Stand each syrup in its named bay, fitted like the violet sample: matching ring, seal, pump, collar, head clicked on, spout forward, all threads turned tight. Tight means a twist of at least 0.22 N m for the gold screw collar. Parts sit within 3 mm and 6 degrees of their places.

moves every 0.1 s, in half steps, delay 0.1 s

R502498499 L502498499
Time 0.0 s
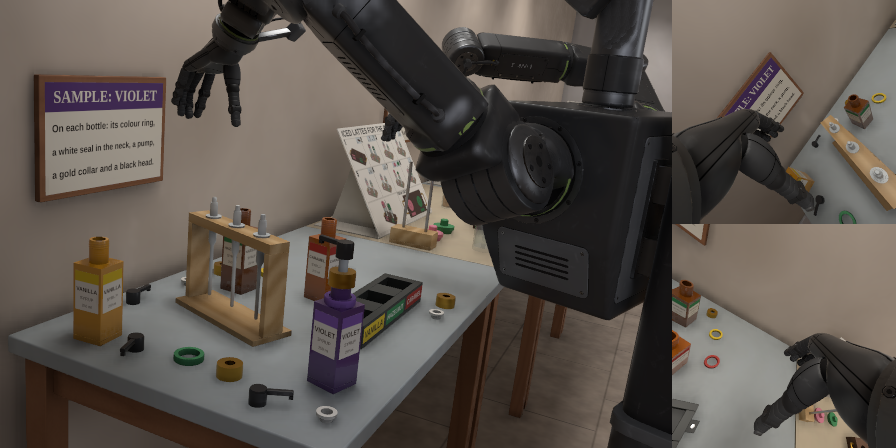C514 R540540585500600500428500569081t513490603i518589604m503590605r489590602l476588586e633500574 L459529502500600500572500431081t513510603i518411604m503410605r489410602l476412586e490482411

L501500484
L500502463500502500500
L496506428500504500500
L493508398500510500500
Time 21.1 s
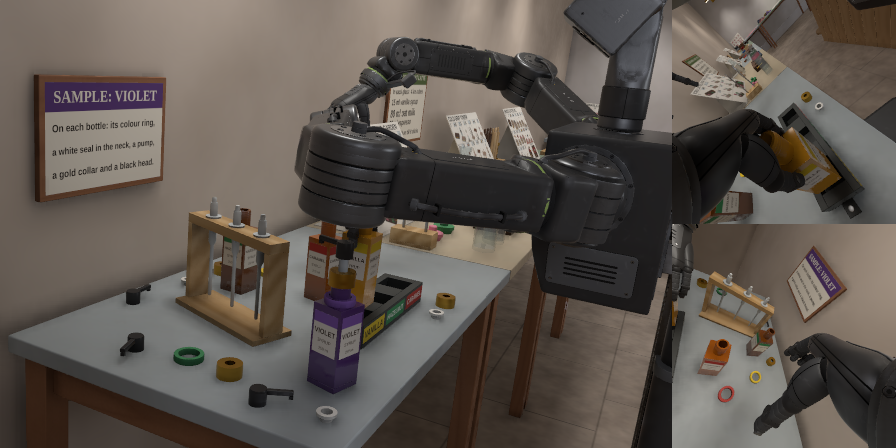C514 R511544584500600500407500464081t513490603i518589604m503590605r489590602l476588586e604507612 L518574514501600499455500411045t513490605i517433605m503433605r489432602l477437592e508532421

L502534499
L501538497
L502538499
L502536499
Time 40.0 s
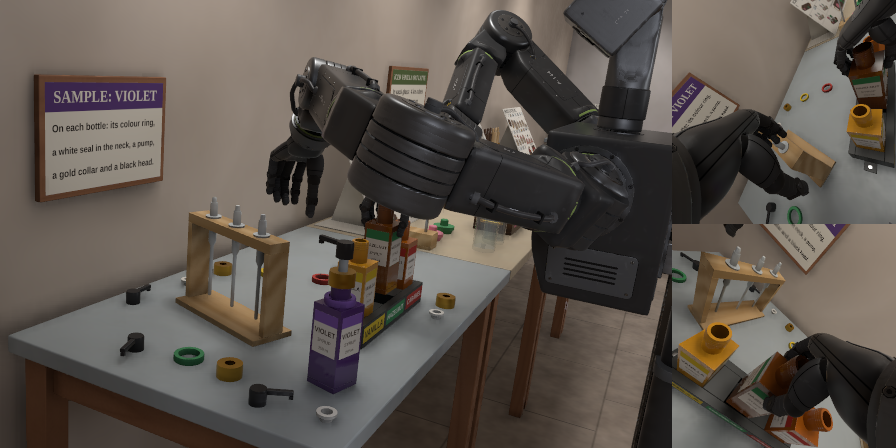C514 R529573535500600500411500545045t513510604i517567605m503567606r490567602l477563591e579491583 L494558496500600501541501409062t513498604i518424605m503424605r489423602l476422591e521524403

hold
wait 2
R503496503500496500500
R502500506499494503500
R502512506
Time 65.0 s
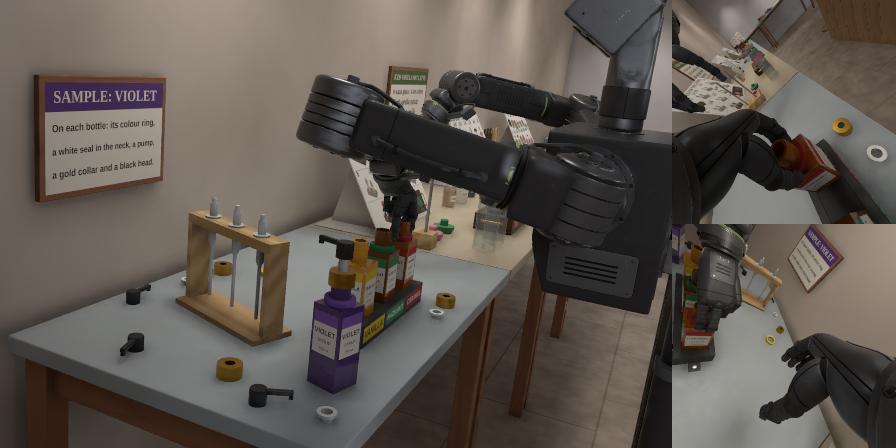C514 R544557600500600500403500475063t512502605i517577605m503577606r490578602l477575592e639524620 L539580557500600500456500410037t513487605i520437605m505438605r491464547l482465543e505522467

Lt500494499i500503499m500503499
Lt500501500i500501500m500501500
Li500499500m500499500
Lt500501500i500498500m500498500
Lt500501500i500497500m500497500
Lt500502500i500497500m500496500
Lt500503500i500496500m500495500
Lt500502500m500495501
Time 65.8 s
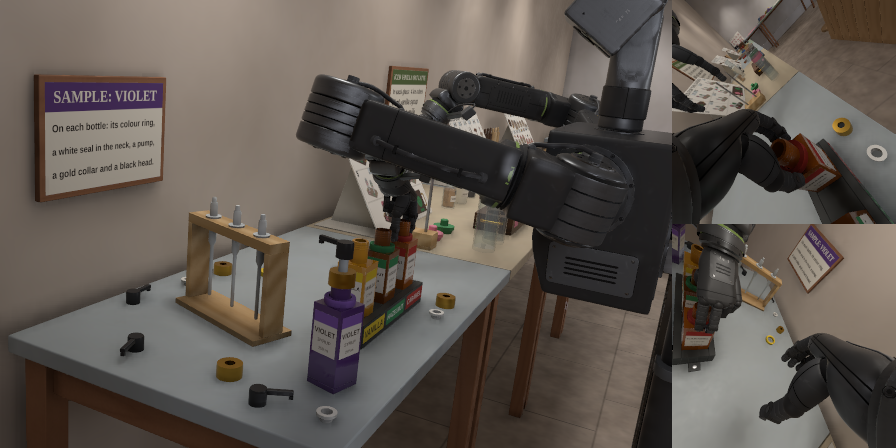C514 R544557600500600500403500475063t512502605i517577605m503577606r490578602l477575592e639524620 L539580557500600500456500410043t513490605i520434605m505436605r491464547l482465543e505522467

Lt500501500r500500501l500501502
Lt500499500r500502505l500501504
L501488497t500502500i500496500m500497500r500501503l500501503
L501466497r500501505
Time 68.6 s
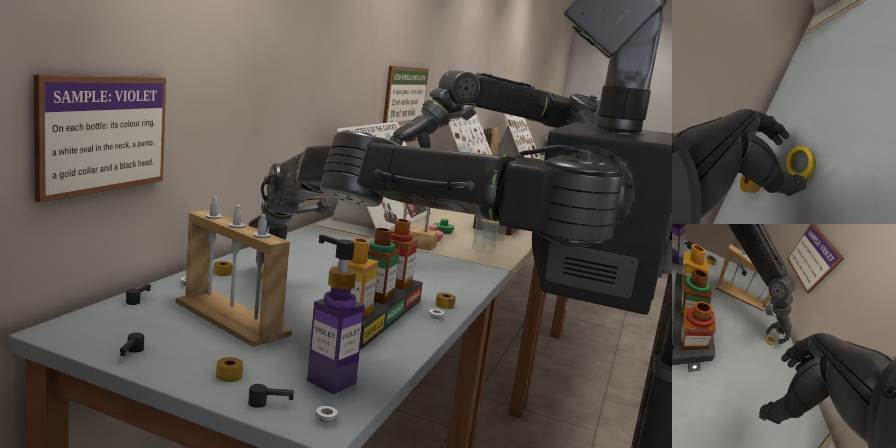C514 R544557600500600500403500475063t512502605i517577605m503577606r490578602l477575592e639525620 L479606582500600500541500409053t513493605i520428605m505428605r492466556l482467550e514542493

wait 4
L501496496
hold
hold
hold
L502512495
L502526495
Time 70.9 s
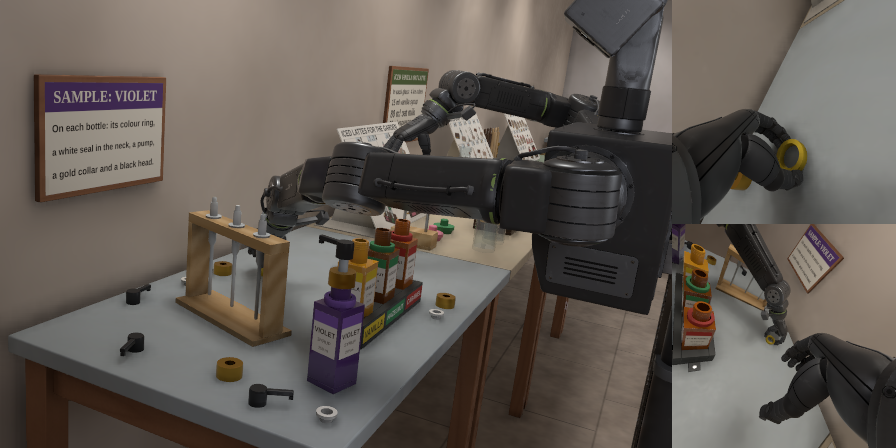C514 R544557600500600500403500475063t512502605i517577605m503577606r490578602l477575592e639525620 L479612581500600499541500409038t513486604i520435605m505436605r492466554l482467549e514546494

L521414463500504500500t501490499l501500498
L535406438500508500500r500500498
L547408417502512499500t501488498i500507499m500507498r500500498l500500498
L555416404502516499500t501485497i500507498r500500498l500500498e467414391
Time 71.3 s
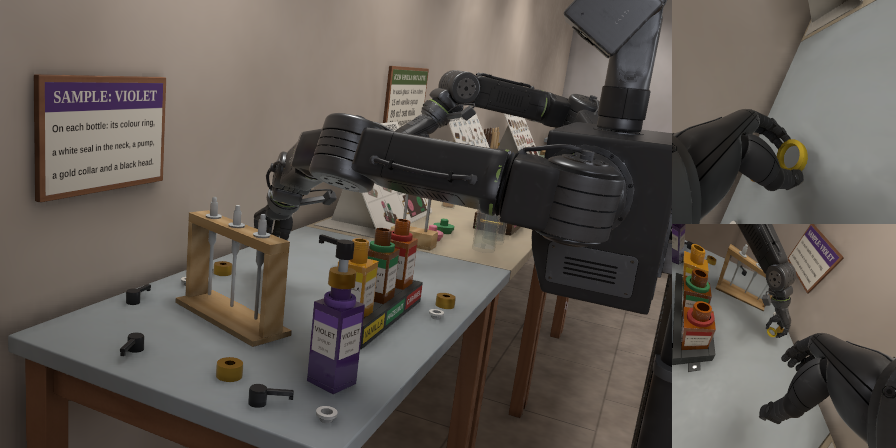C514 R544557600500600500403500475063t512502605i517577605m503577606r490578602l477575592e639525620 L482599576499600500538500408037t513486605i520436606m505437605r492466552l483467547e510536486

L560422395499516498500t501484497i499508498m500507498r500500498e476422387
L563428392499518498500i499507499r500500498l500499498e485430388
L564432390499518496500t501485497
L564432390499518498500r500499498
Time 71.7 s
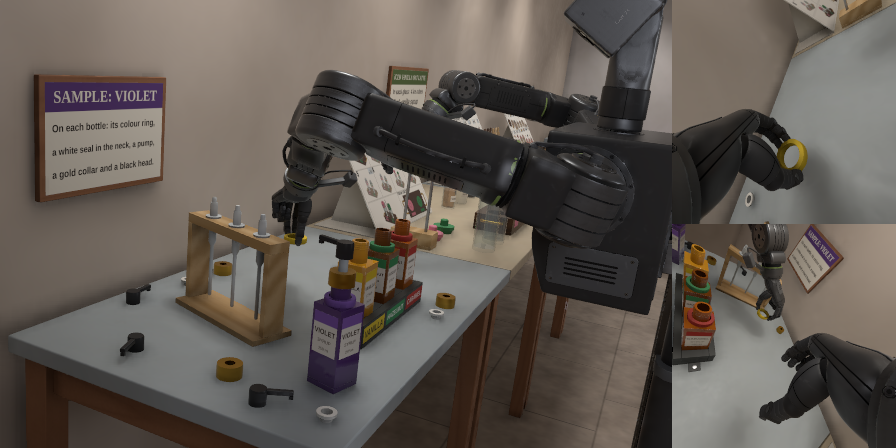C514 R544557600500600500403500475063t512502605i517577605m503577606r490578602l477575592e639525620 L491586559499600501529501404037t513486604i520436605m506437605r492467549l482467544e505522467

L564432390499518498500
L565432392499518498500
L565434392497518497500e520470389
L563434392497518497500i499508499r499499499l500499499
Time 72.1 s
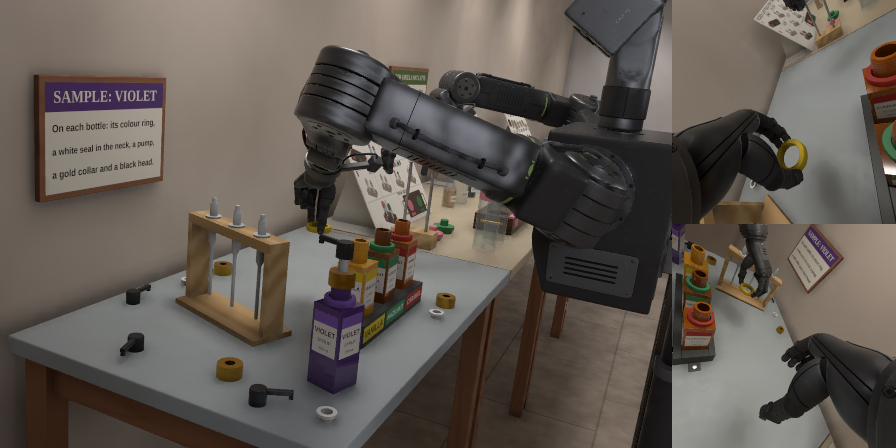C514 R544557600500600500403500475063t512502605i517577605m503577606r490578602l477575592e639524620 L502575542499600501520501402037t513486604i520436605m506437605r492466548l482466543e506514448

L564436390499518496500
L561444393499516498500
L559456398499514498500
L550480414497510499500e530510419
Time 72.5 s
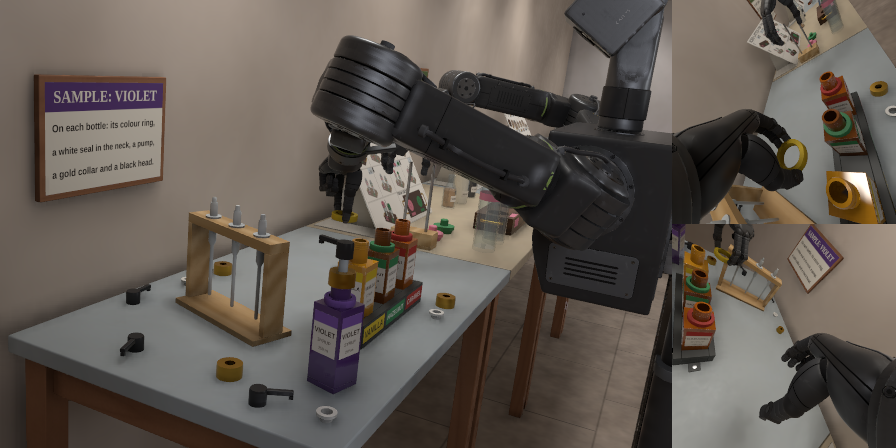C514 R544557600500600500403500475063t512502605i517577605m503577606r490578602l477575592e639525620 L512565524499600501511501401037t513486604i520436605m506437605r491465547l482465543e510512428

L539508437
L526528459497504499500
L514534480
L507528491t500490498i500505499m500505499r500499500
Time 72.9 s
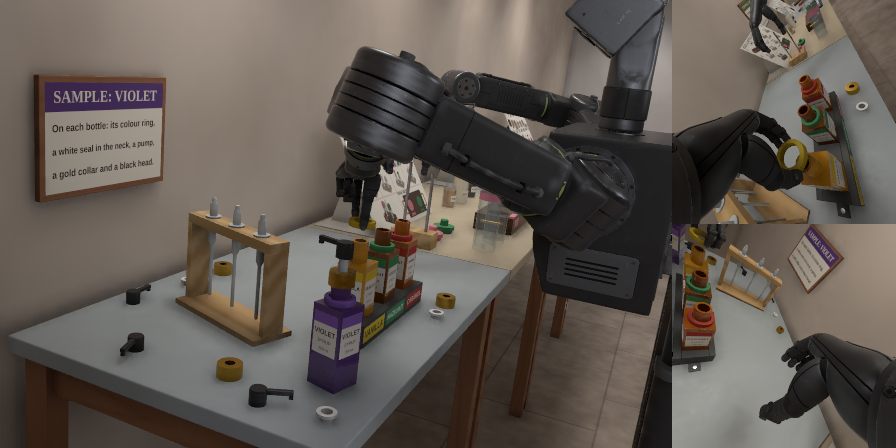C514 R544557600500600500403500475063t512502605i517577605m503577606r490578602l477575592e639525620 L518567514499600501507501400037t513486604i520436605m506437605r491465547l482465543e515514417

hold
hold
hold
hold
hold
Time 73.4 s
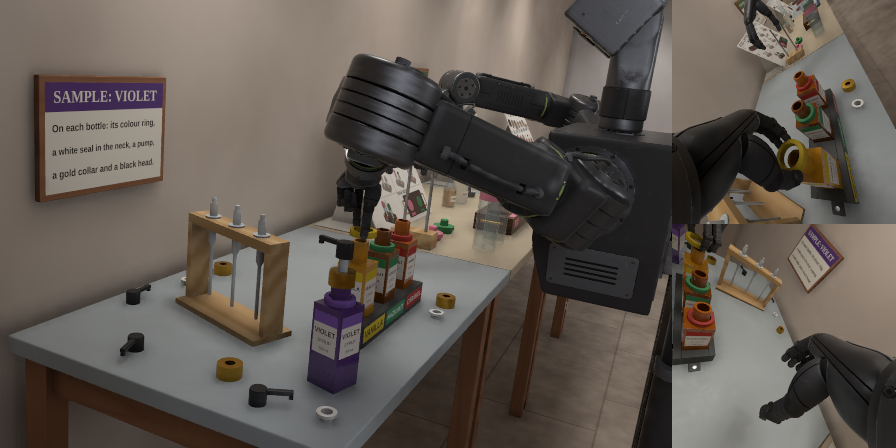C514 R544557600500600500403500475063t512502605i517577605m503577606r490578602l477575592e639525620 L519569514500600500507500400037t512486604i520436605m506437605r491464547l482465543e514516416

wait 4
L500500500
hold
hold
hold
Lt502489499
hold
hold
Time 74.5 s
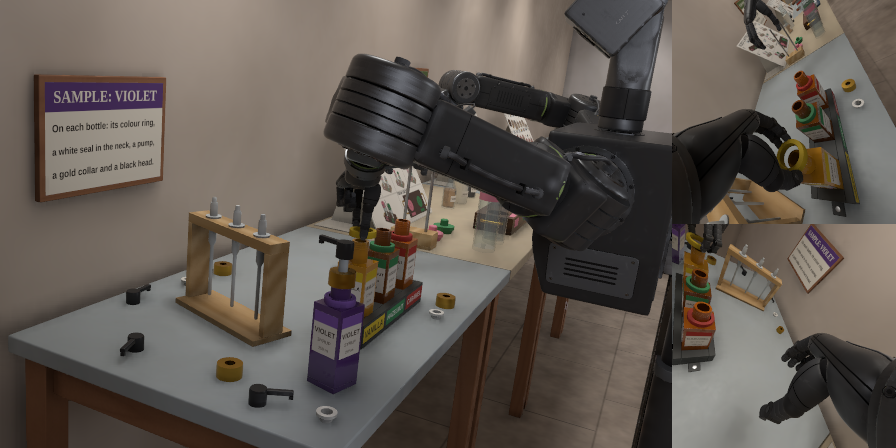C514 R544557600500600500403500475063t512502605i517577605m503577606r490578602l477575592e639525620 L518569514500600500507500400037t513486604i520436605m506437605r491464547l482465543e514516417

L500502500
L500506500501500502500
L499516498
L499526498
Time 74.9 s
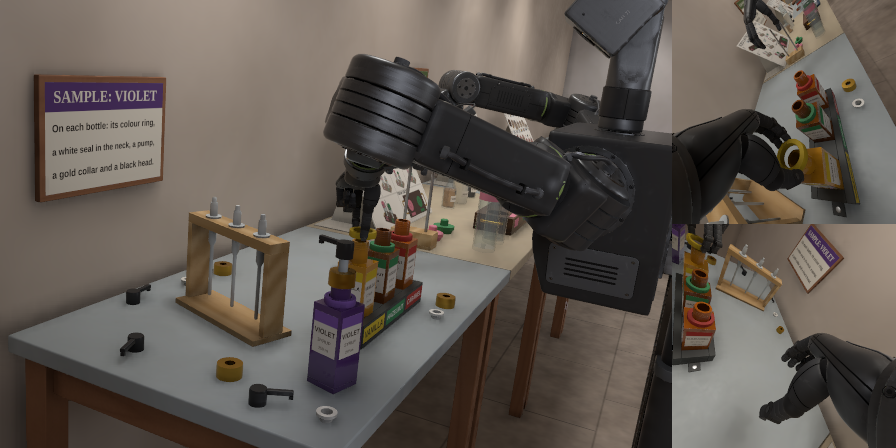C514 R544557600500600500403500475063t512502605i517577605m503577606r490578602l477575592e639525620 L518570514500600500507500400037t514486605i520436605m506437605r491464547l482465543e514516417

L501532497
L501536497
L502534499
L502532499
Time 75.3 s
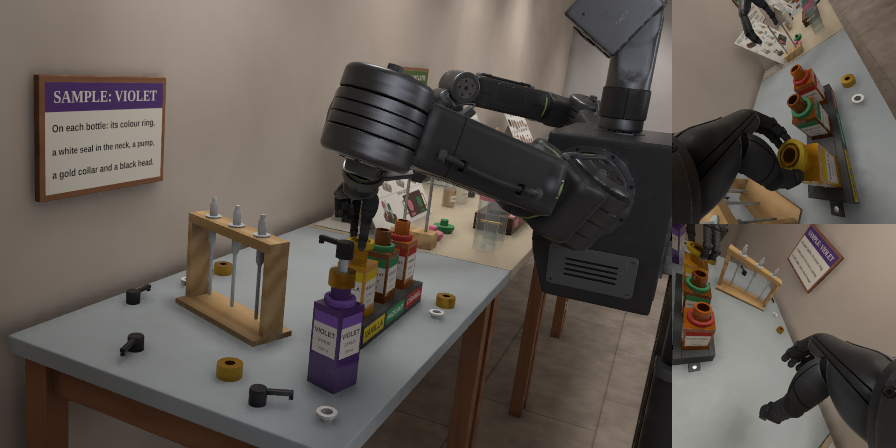C514 R544557600500600500403500475063t512502605i517577605m503577606r490578602l477575592e639525620 L518575514499600500507500400037t514486605i520436605m506437605r491464547l482465543e513518417

L502526499e495502504
L501520497
L501512497
Lt500489498i499506499
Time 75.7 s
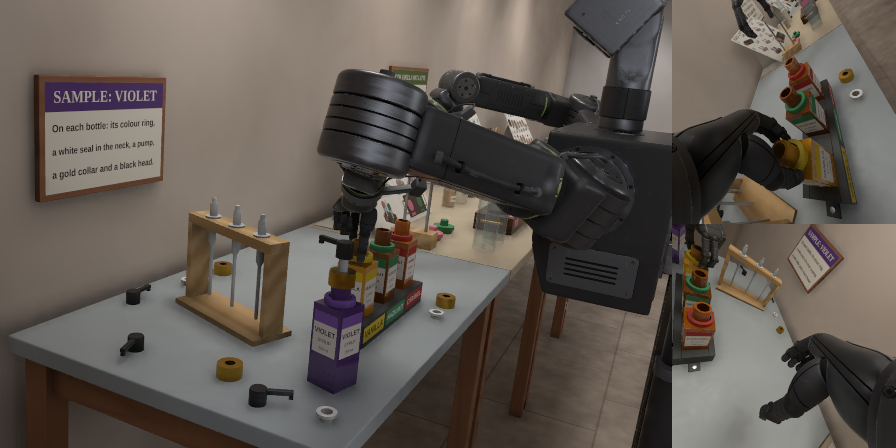C514 R544557600500600500403500475063t512502605i517577605m503577606r490578602l477575592e639525620 L518580514499600500507500400037t514486605i520436605m506437605r491464547l482465543e512519418

hold
L502500499
hold
hold
Lt500494500i500503500m500502500
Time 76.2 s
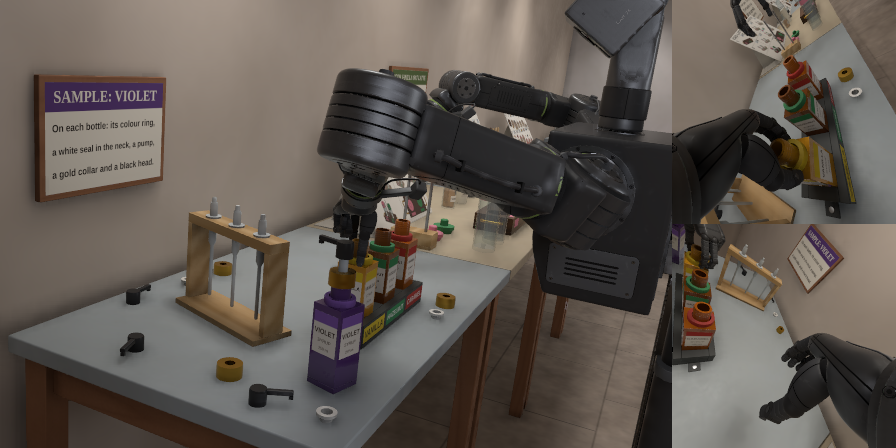C514 R544557600500600500403500475063t512502605i517577605m503577606r490578602l477575592e639525620 L518580514499600500507500400037t513486604i520436605m506437605r491464547l482465543e512519418

Lt500499500i500499500m500499500
Lt500501500
Lt500502500i500498500m500498500
Lt500502500i500498500m500498500
Lt500503500i500497500m500497500
Li500498500m500496500
hold
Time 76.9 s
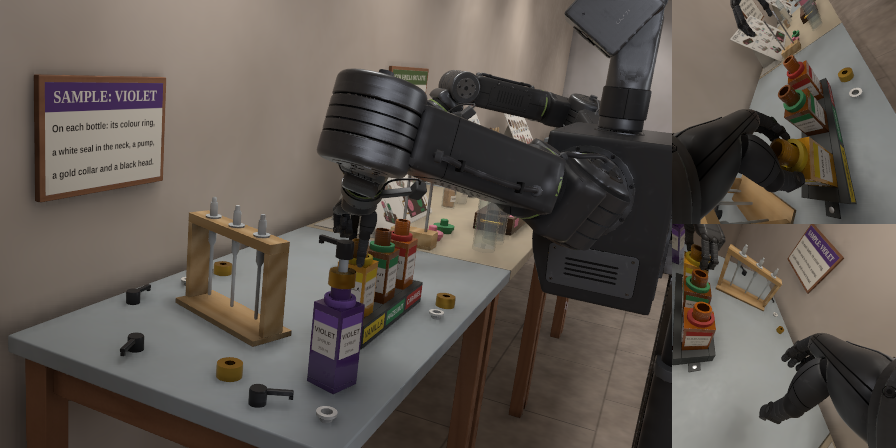C514 R544557600500600500403500475063t512502605i517577605m503577606r490578602l477575592e639525620 L518580514499600500507500400044t513490604i520432605m506434605r491464547l482465543e512519418

hold
Lm500498500
L501486497t500503500i500497500m500494500r500501502l500501502
L501464497m500494500r500502505l500501504
L492436495t500498500i499501500m499500500r500502508l500502507
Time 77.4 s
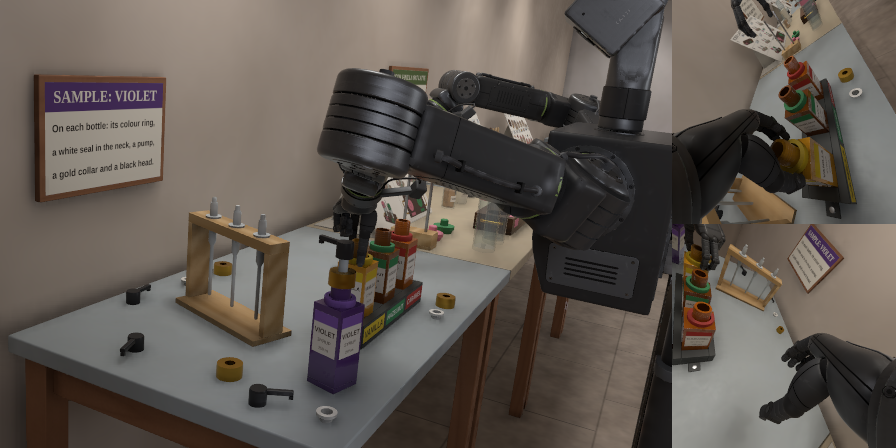C514 R544557600500600500403500475063t512502605i517577605m503577606r490578602l477575592e639525620 L518579514499600500507500400050t513492604i520430605m506428605r491465548l482466544e512519418

L474414488500498500500t500492500i499505500m500505500r500501506
L461404474500496500500t500498500i500502500m500502500
L455410450500494500500t500497500i500503500m500505500
L461428422500490500500t500498500i500501500m500501500
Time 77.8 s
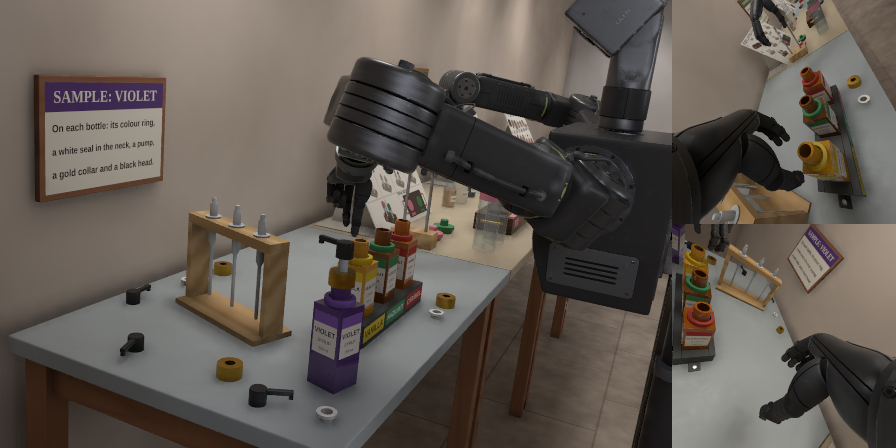C514 R544557600500600500403500475063t512502605i517577605m503577606r490578602l477575592e639525620 L513566512499600500508500400044t513488605i520433605m505430605r492466555l482468550e515516415

L472448393500488500500t500492499i500504500m500504500r500500499l501499499e556538408
L483466370500488500500t499500500i501500500m500501500r500500501l501500500e572554398
L493482358499488498500t500495500i500503500m500504500r500499500
L499490356499486498500t500503500i500499500m500502500r500500501
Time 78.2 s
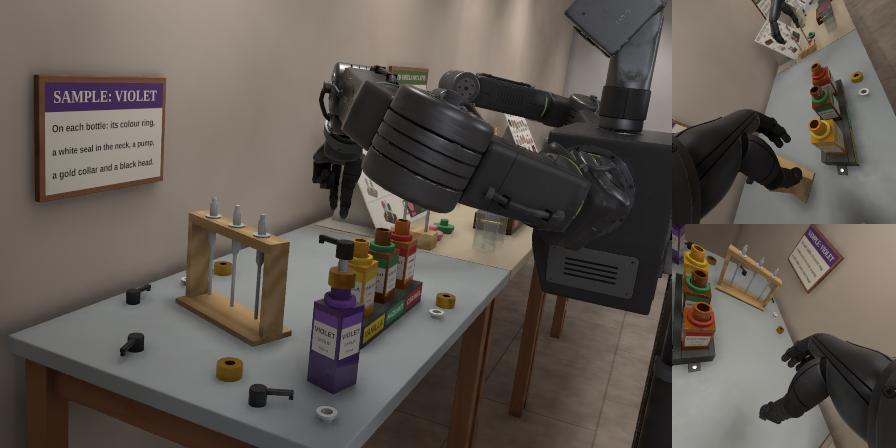C514 R544557600500600500403500475063t512502605i517577605m503577606r490578602l477575592e639525620 L509557494499600501515501401038t513484604i520435605m505433605r492466555l482467550e524521400

L501494355499486498500m500501500
L501496355497486499500i500499500
L503500354497486499500
L502512359497486499500e598580458
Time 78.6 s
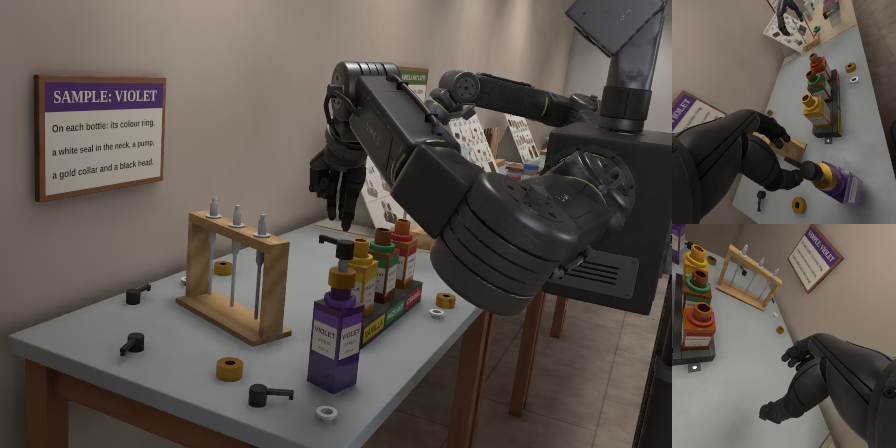C514 R544557600500600500403500475063t512502605i517577605m503577606r490578602l477575592e639525620 L508556470499600502523502403039t513486604i520435605m505435605r492466556l482468550e539538385

L503532365497486499500e608560463
L503562384496486499500e614534468
L502592410496486499500e613510472
R502500499 L502616440496486499500e599488479
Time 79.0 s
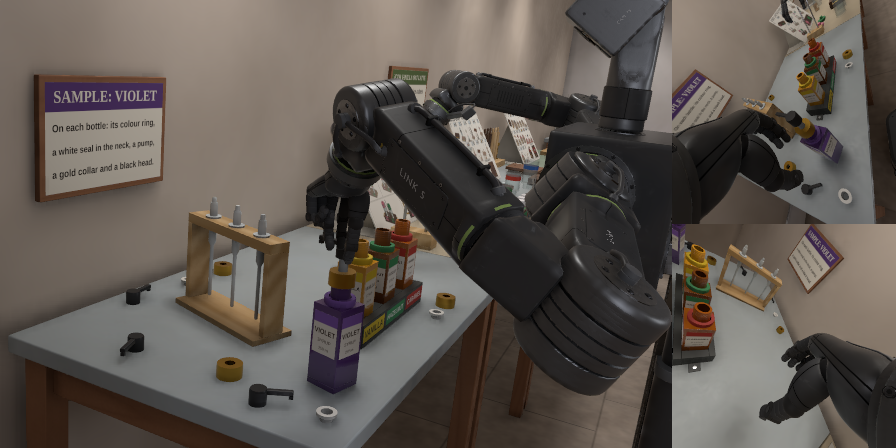C514 R544557600500600500403500475063t512502605i517577605m503577606r490578602l477575592e639525620 L509562449500600502530502405039t513486604i520435605m505435605r492466556l482468550e557550378

L503632467496486499500e577482485
L503638484498486501500e556484490
L504640494498488501500e534490494
L503630497e513498500
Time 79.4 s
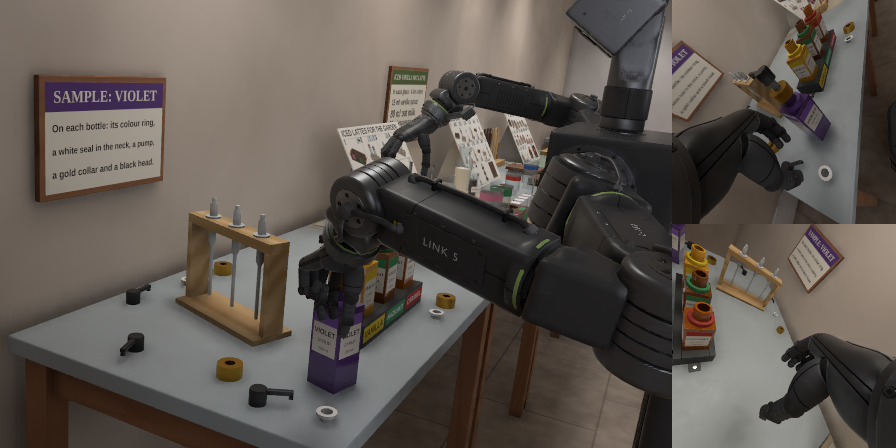C514 R544557600500600500403500475063t512502605i517577605m503577606r490578602l477575592e638524620 L508584444500600501537501407039t513486604i520435605m505435605r492466556l482468550e572548376

L504614499498494501500
L504590501
L504564501
L504538499
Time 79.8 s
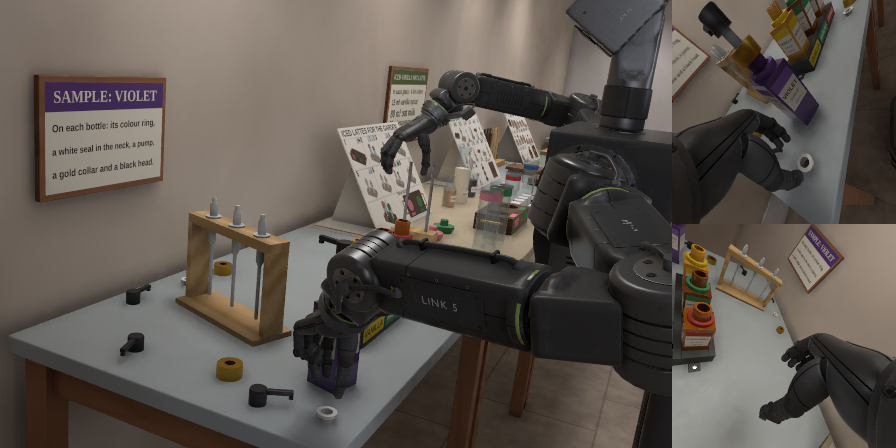C514 R544557600500600500403500475063t512502605i517577605m503577606r490578602l477575592e638524620 L509602444501600500540500409039t513486604i520435605m505435605r492466556l482468550e573548375

hold
L502506499501500502500
hold
hold
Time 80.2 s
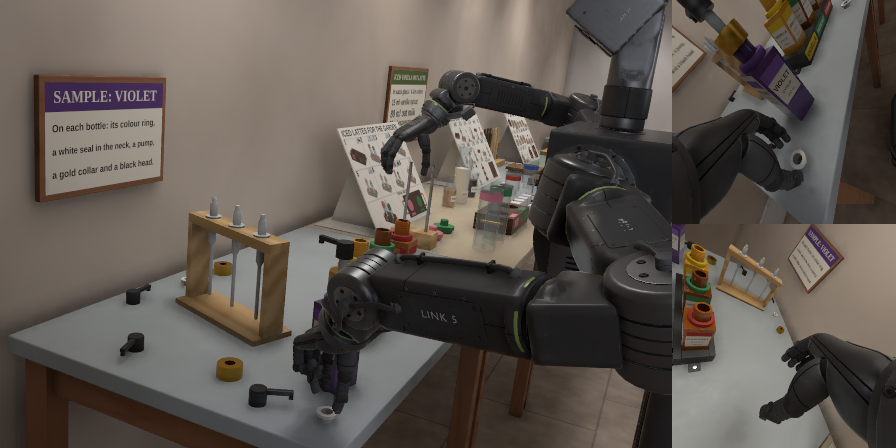C514 R544557600500600500403500475063t512502605i517577605m503577606r490578602l477575592e638524620 L509606443500600500541500409039t513486604i520435605m505435605r492466556l482468550e572547375

hold
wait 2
L503510501
L501522502
L501526502
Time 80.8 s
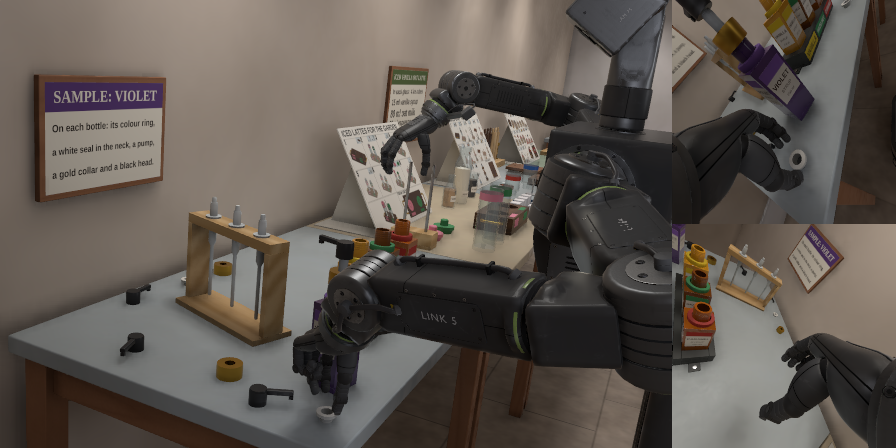C514 R544557600500600500403500475063t512502605i517577605m503577606r490578602l477575592e638524620 L509607444500600500541500409039t513486604i520435605m505435605r492466556l482468550e572547375

L501524502t500497500i500503500m500503500
L502518499t500492500i500508500m500508500
L502510499t500488500i500512500m500512500
Lt500497500i500501500m500501500
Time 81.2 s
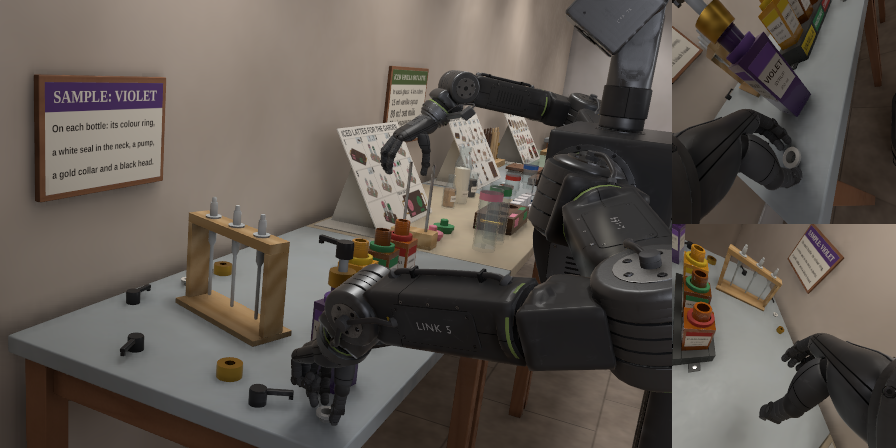C514 R544557600500600500403500475063t512502605i517577605m503577606r490578602l477575592e638524620 L509611444500600500541500409029t513482604i520440605m505440605r492466556l482468550e570547376

L502502499t500494499i499502499m500502499r500500498l500499498
Ll500500498
Lt500494499i500504499m500503499r500500497
Li500503500l500500498
Lr500500498
